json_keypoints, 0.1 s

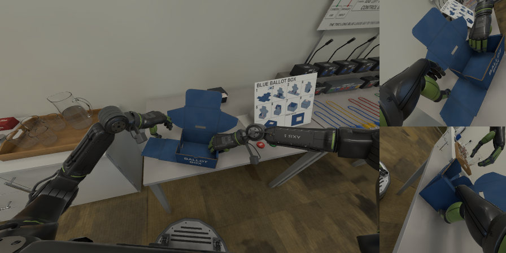R 453 -106 28, 19 10 -98, -4 99 9, 3, tips 14 40 123, 21 59 125, 4 58 125, -13 56 122, -27 59 108. L 466 139 151, 19 -15 -97, -73 63 -24, 40, tips 15 -20 124, 21 -75 125, 4 -74 125, -13 -75 122, -27 -77 109. Base. Head 3 46. Camera 103 5 572, 69 4 -72, 6 -100 0
{"right": {"points": [429.9, -118.0, 144.6, 453.6, -117.6, 26.4, 452.8, -94.7, 28.6], "thumb": [14.2, 40.1, 122.5], "index": [21.4, 58.7, 125.0], "middle": [4.2, 57.5, 124.7], "ring": [-12.7, 56.0, 122.2], "little": [-27.1, 58.6, 108.5]}, "left": {"points": [443.5, 157.0, 267.9, 444.3, 158.3, 144.2, 488.2, 120.4, 158.6], "thumb": [14.9, -19.8, 124.1], "index": [20.9, -74.7, 125.0], "middle": [3.9, -74.4, 125.1], "ring": [-12.6, -74.8, 121.9], "little": [-27.4, -76.8, 108.9]}, "base": [0.0, 0.0, 0.000], "head": [0.060, 0.804]}

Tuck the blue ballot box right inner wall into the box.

{"right": {"points": [429.9, -117.2, 144.4, 453.8, -116.2, 26.4, 453.1, -96.3, 28.1], "thumb": [13.3, 72.4, 104.4], "index": [20.0, 33.2, 112.2], "middle": [4.7, 48.4, 120.5], "ring": [-12.2, 52.5, 121.1], "little": [-27.1, 58.4, 108.4]}, "left": {"points": [451.4, 190.0, 272.0, 453.2, 190.0, 148.3, 490.1, 145.5, 163.3], "thumb": [15.1, -19.4, 124.1], "index": [20.9, -74.8, 124.9], "middle": [3.9, -73.7, 125.2], "ring": [-12.6, -74.6, 121.9], "little": [-27.4, -77.7, 109.2]}, "base": [-0.1, -0.1, 0.000]}
